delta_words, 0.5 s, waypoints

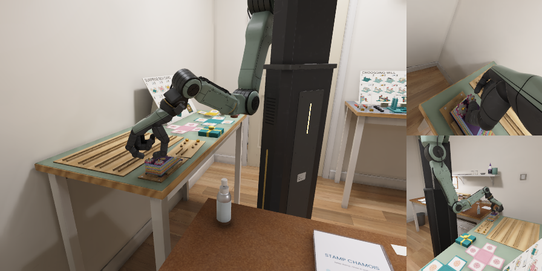R -174 286 681, -1 100 0, -100 -1 1, 12, tips 22 34 129, 23 78 131, 8 52 88, -14 49 79. Base. Camera 342, 0 30 95, 100 1 0

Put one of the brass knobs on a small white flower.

R right 85 up 13 away 181 ccw 5 open 1t500500500i500500500m500500501r500500501 B500500500
